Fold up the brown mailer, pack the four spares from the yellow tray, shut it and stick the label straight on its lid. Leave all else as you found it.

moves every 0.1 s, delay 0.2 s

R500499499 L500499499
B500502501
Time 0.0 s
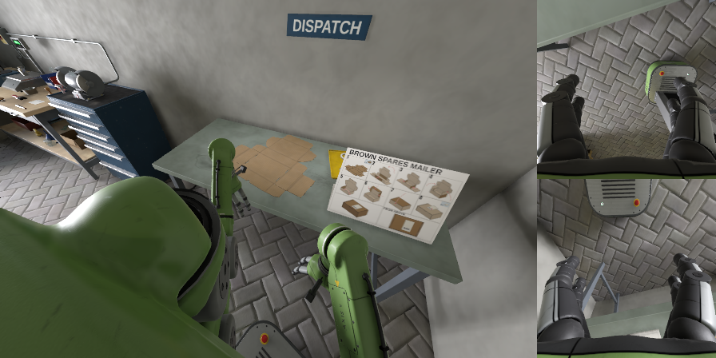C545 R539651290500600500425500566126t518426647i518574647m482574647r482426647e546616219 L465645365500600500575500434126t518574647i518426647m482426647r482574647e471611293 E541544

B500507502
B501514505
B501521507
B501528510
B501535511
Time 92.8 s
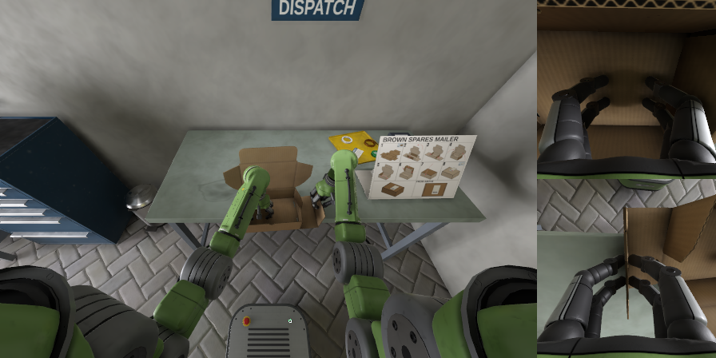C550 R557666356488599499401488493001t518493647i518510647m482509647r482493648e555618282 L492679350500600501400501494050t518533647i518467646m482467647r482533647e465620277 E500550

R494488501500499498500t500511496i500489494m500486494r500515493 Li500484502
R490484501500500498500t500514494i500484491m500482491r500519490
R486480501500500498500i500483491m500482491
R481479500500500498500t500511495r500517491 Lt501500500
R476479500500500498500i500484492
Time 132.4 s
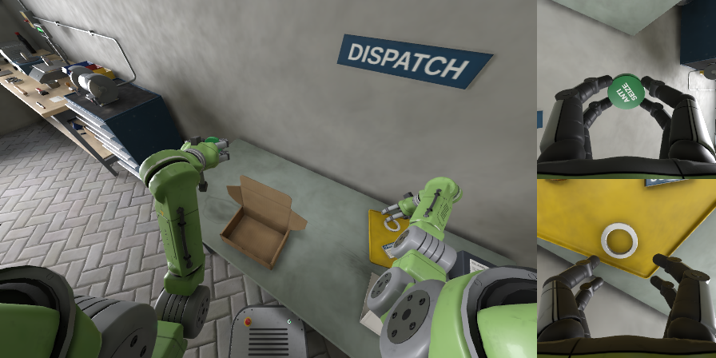C550 R649686348496599516402499482073t518455646i518545646m482545647r482455647e594613285 L458589357500547588400500500038t518527646i518473646m482471646r482528646e453624258 E500550

Li501514496m501512497r501488497
R498498500 Li501514496m501512497r501488497
Li501514496m501512497r501488497
Li501514496m501512497r501488497
Li501514496m501512497r501488497
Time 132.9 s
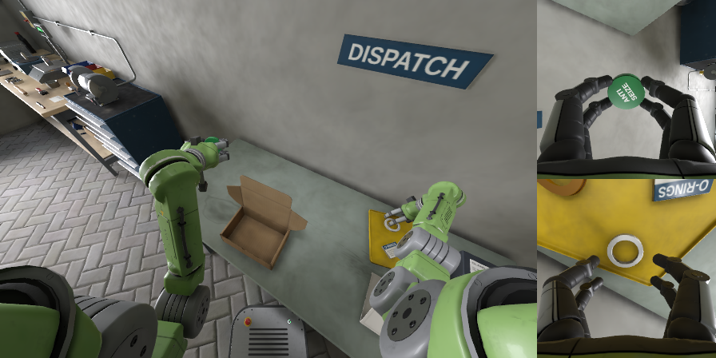C550 R650687346497599516402500482073t518455646i518545646m482545647r482455647e597613284 L458590357500547588400500500038t518527646i518473646m482471646r482528646e454624258 E500550

Li501514496m501512497r501488497
R499498500 Li501514496m501512497r501488497
Li501514496m501512497r501488497
Li501514496m501512497r501488497
Li501514496m501512497r501488497
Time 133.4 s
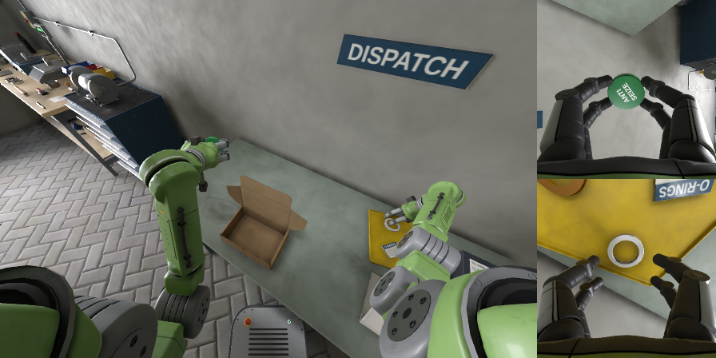C550 R650687347497599516402500482073t518455646i518545646m482545647r482455647e596613285 L458590357500547588400500500038t518527646i518473646m482471646r482528646e453624258 E500550

Li501514496m501512497r501488497
R499507498498500499500t500499500i500501500m500501500r500499500 L499514495496503501500i501514496m501512497r501488497
R498522497496501499500e501499504 L500540489488507503500i501514496m501512497r501488497e497507488
R498530498495501499500 L501560485482510504500i501514496m501512497r501488497
R498526499495500499500t500499500i500501500 L503567484480512505500i501514496m501512497r501488497
R499515500t500506500i500494500m500494500r500506500 L505567484480512505500i501514496m501512497r501488497
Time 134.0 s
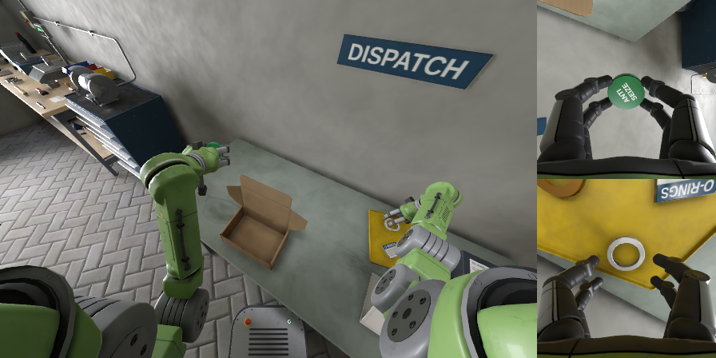C550 R650691346498599513402500482074t518455646i518545646m482545647r482455647e597612286 L459597355503553585400498504038t518527646i518473646m482471646r482528646e453625255 E500550

R499507498499500499500t500512500i500488500m500489500r500511500 L508566484480512505500i501514496m501512497r501488497
R499500498t500512500m500488500r500512500 L514565483480512505500i501514496m501512497r501488497
Rt500511500i500488500m500488500r500512500 L522563483481512504500i501514496m501512497r501488497
R499493499501500500500t500501500i500490500m500495500r500505500 L529562484481511504500i501514495m501512497r501488497
R500480499504500500500t500499500i500501500m500501500r500501500 L531561484481511505500i501514495m501512497r501488497
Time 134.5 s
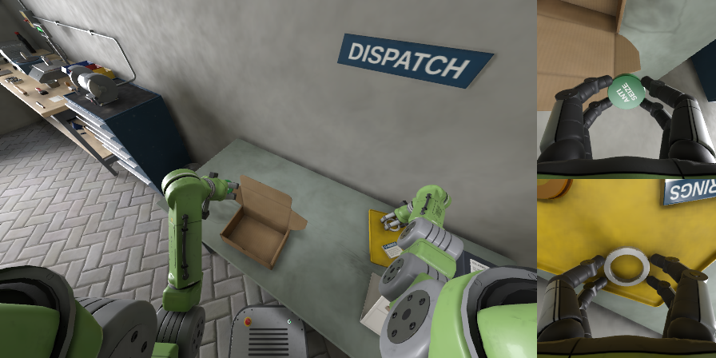C550 R651698346498600508402500482059t518464646i518539646m482537647r482463647e600610290 L463632347512580559404494527038t518527646i518473646m482471646r482528646e452627247 E500550

R498466499506500500500t500505499i500494499m500494499r500505499e489511484 L529560487482510505500i501515496m501512497r501488497
R492458498506500501500t500511498i500489498m500488497r500512497 L523560491483509504500i501514496m501512497r501488497
R485454499505500501500t500514497i500482496m500482495r500518495 L516560498485507504500i501514496m501512497r501488497e507510521
R477451500504501501500t500500501i500500501m500500501r500500501 L510560505488503504500i501514496m501513497r501488497
R471449502504501501500t500498501i500501501m500503502r500496502 L506557509491501504500i501514496m501513497r501488497
